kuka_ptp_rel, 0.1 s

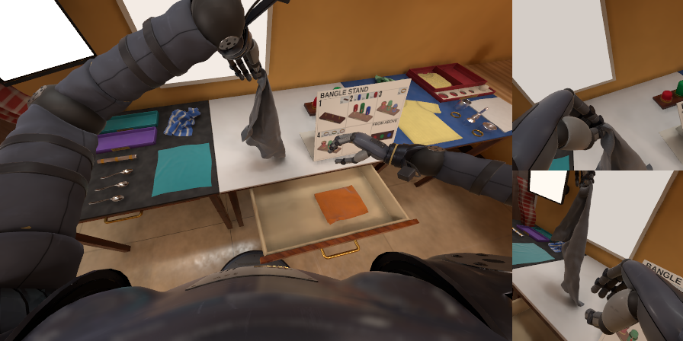R joints 19 91 -48 115 -5 19 93, 448 -286 990, 20 52 -83, 76 45 46, 25, tips 15 26 124, 21 67 126, 4 67 125, -13 67 121, -27 69 109. L joints 87 19 -67 104 46 -91 95, 577 -34 1199, 21 -39 -90, -97 -22 -13, 0, tips 14 -46 124, 21 -52 126, 4 -45 125, -13 -47 122, -28 -49 109. Torso joints 747. Base. Head -3 58. Camera 119 -4 1444, 53 -3 -85, -5 -100 0

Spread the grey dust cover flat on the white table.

R: GRIP(25.3)
L: PTP_REL {A1 1.01, A2 0.48, A3 1.15, A4 -0.46, A5 1.34, A6 0.02, A7 -1.95}
